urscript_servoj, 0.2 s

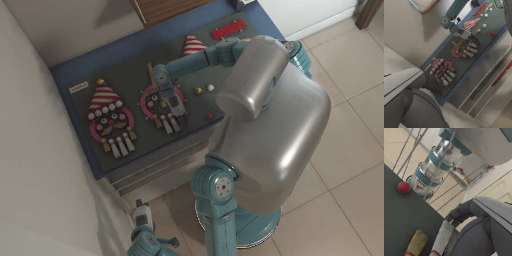R joints 55 12 -72 65 88 -89 -103, 377 -40 44, -1 0 -100, -86 50 1, 84, tips 15 -4 124, 24 95 126, 6 96 125. L joints -41 34 77 140 102 -98 -37, 179 409 281, 0 0 -100, -77 64 0, 96, tips 15 12 123, 21 -106 124, 4 -106 125. Torso joints 368. Base. Camera -78 497 1553, 23 -32 -92, -84 -55 -2
servoj([0.9545, 0.2042, -1.2535, 1.1372, 1.5356, -1.5449, -1.7983]) # right
rq_move(31) # right
set_thumb([0.015, -0.004, 0.124]) # right
set_index([0.024, 0.095, 0.126]) # right
set_middle([0.006, 0.096, 0.125]) # right
servoj([-0.7117, 0.5851, 1.3521, 2.4374, 1.7741, -1.7148, -0.6449]) # left
rq_move(0) # left
set_thumb([0.015, 0.012, 0.123]) # left
set_index([0.021, -0.106, 0.124]) # left
set_middle([0.004, -0.106, 0.125]) # left
set_torso([0.368])
set_base([0.000, 0.000, 0.0000])

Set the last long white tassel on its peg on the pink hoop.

servoj([0.9496, 0.1951, -1.2572, 1.1133, 1.5303, -1.5396, -1.8188]) # right
rq_move(71) # right
set_thumb([0.015, 0.005, 0.125]) # right
set_index([0.024, 0.091, 0.126]) # right
set_middle([0.006, 0.092, 0.125]) # right
